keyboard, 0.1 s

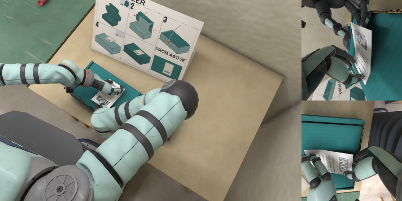R -182 942 314, -28 38 88, -15 89 -43, 15, tips 13 27 105, 18 54 105, 4 54 106. L -131 956 389, 42 78 46, -79 7 61, 32, tips 13 -17 104, 18 -62 105, 3 -62 106. Camera 1050, 1 95 32, 100 -1 0

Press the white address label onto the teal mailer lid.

R> z4 middle -1 1 0 L> index 1 0 1
